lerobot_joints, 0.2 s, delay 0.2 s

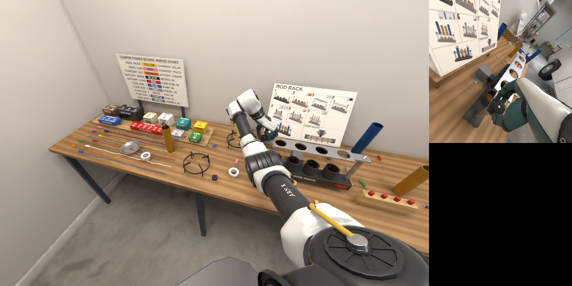R joints 52 23 46 -23 -110 100, 491 -547 250, 0 0 -100, -59 -81 0, 27, tips 15 25 124, 24 67 125, 6 67 125, -10 42 56, -22 42 51. Torso joints 454. Base. Head -28 42. Camera 68 -46 763, 65 -35 -67, -47 -88 0
{"j1.pos": 52.3, "j2.pos": 23.3, "j3.pos": 46.4, "j4.pos": -22.9, "j5.pos": -110.3, "j6.pos": 99.6, "grip.pos": 28, "thumb_x.pos": 15.0, "thumb_y.pos": 25.1, "thumb_z.pos": 124.0, "index_x.pos": 24.1, "index_y.pos": 66.6, "index_z.pos": 125.2, "middle_x.pos": 5.9, "middle_y.pos": 66.9, "middle_z.pos": 125.2, "ring_x.pos": -10.3, "ring_y.pos": 41.9, "ring_z.pos": 56.4, "little_x.pos": -22.0, "little_y.pos": 42.2, "little_z.pos": 51.4, "t1.pos": 454.0, "forward.pos": 0.0, "left.pos": 0.0, "turn_left.pos": 0.0, "pan.pos": -27.9, "tilt.pos": 42.0}

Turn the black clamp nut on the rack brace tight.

{"j1.pos": 49.6, "j2.pos": 23.7, "j3.pos": 51.3, "j4.pos": -22.6, "j5.pos": -109.5, "j6.pos": 94.5, "grip.pos": 27, "thumb_x.pos": 15.1, "thumb_y.pos": 24.1, "thumb_z.pos": 124.0, "index_x.pos": 24.1, "index_y.pos": 67.7, "index_z.pos": 125.2, "middle_x.pos": 5.9, "middle_y.pos": 67.9, "middle_z.pos": 125.2, "ring_x.pos": -10.6, "ring_y.pos": 42.0, "ring_z.pos": 56.4, "little_x.pos": -21.6, "little_y.pos": 42.2, "little_z.pos": 51.2, "t1.pos": 454.1, "forward.pos": 0.1, "left.pos": 0.0, "turn_left.pos": 0.0, "pan.pos": -27.9, "tilt.pos": 42.0}
